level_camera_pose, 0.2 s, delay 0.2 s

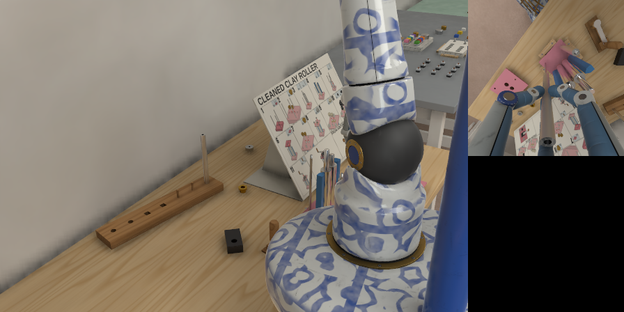R 255 554 1044, -1 100 0, -93 -1 38, 8, tips 0 -11 146, 11 6 146, -11 6 146. Base. Camera 785, -2 48 87, 100 5 0
R564639511499600500407499538008t500500500i500500500m500500500 B500500500

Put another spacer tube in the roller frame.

R564654511499600500407499538000t500512494i485491491m515492491
